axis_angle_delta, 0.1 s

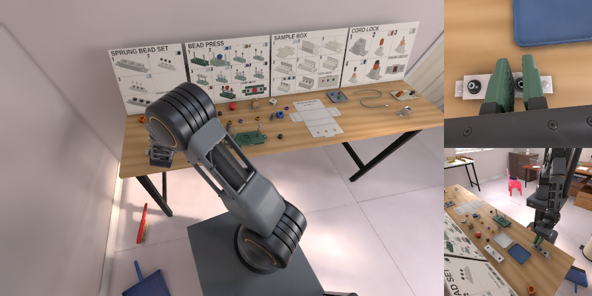R 558 198 53, 81 -7 -58, -9 -100 0, 13. Camera 8 141 703, 54 -20 -81, -35 -94 0

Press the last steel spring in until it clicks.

position: 0.0 0.0 0.2; rotation: -0.61 0.78 0.14 0.1; gripper: 0.8
